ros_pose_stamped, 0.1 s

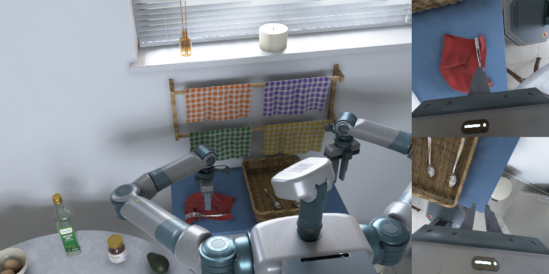R 568 -291 152, -1 0 -100, 25 -97 0, 26. L 582 231 58, -1 0 -100, -100 5 1, 0. Base. Camera -752 311 1364, 81 -5 -58, -10 -99 -5
right_pose: {position: {x: 0.5685, y: -0.2913, z: 0.1523}, orientation: {x: -0.992, y: -0.128, z: 0.003, w: 0.000}}
right_gripper: {position: 0.0260}
left_pose: {position: {x: 0.5822, y: 0.2310, z: 0.0575}, orientation: {x: 0.689, y: -0.725, z: -0.002, w: 0.002}}
left_gripper: {position: 0.0000}
base: {forward: 0.0000, left: 0.0000, turn_left: 0.000}

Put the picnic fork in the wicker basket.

right_pose: {position: {x: 0.5684, y: -0.2914, z: 0.1523}, orientation: {x: -0.992, y: -0.128, z: 0.003, w: 0.000}}
left_pose: {position: {x: 0.5825, y: 0.2321, z: 0.0546}, orientation: {x: 0.689, y: -0.725, z: 0.002, w: 0.000}}
left_gripper: {position: 0.0150}
